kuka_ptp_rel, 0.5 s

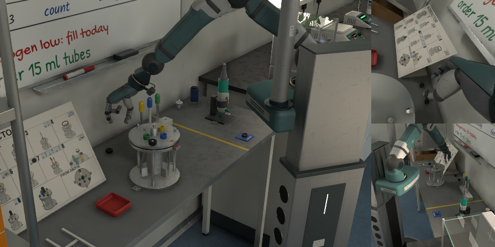R joints -76 45 92 3 -3, 205 640 202, 5 3 -100, 19 98 4, 23, tips 15 21 124, 15 73 126, 7 44 74. Torso joints 747. Base. Camera -1306 891 956, 85 -28 -45, -30 -95 2

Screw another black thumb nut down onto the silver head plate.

PTP_REL {A1 2.64, A2 19.95, A3 -25.26, A4 6.34, A5 11.24}
GRIP(23.3)
